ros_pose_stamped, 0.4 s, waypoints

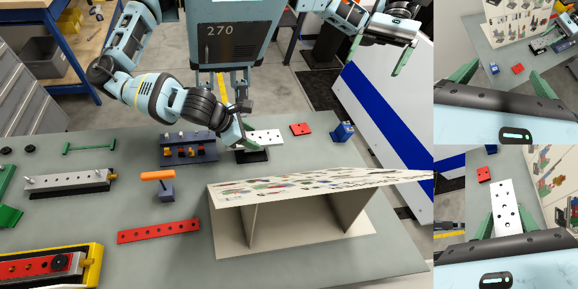R 513 -5 79, 0 73 -68, 100 1 1, 54. L 409 332 228, 63 -45 -64, -58 -81 0, 110. Base. Camera 858 -165 566, -56 9 -82, 12 99 2
right_pose: {position: {x: 0.5134, y: -0.0051, z: 0.0786}, orientation: {x: -0.643, y: -0.653, z: -0.284, w: 0.282}}
right_gripper: {position: 0.0537}
left_pose: {position: {x: 0.4089, y: 0.3323, z: 0.2278}, orientation: {x: 0.861, y: -0.277, z: 0.407, w: 0.130}}
left_gripper: {position: 0.1100}
base: {forward: 0.0000, left: 0.0000, turn_left: 0.000}

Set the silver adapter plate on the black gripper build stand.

right_pose: {position: {x: 0.5142, y: -0.0045, z: 0.0786}, orientation: {x: -0.642, y: -0.653, z: -0.285, w: 0.282}}
right_gripper: {position: 0.0657}
left_pose: {position: {x: 0.4088, y: 0.3324, z: 0.2280}, orientation: {x: 0.861, y: -0.277, z: 0.407, w: 0.130}}
base: {forward: -0.0002, left: -0.0002, turn_left: 0.000}
